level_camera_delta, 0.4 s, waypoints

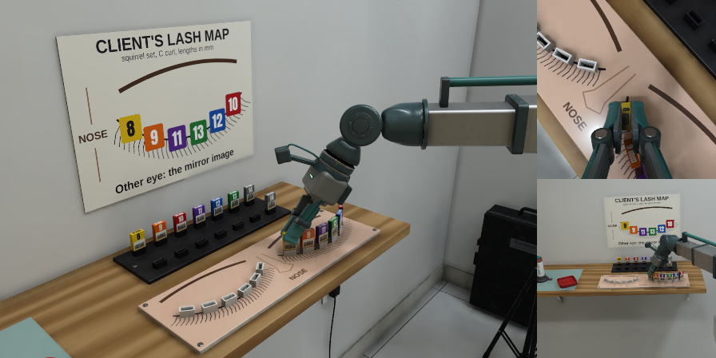R 37 417 777, -51 85 -9, -17 0 99, 8. Camera 461, 0 37 93, 100 1 0

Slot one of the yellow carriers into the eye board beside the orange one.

R500502500500500499517
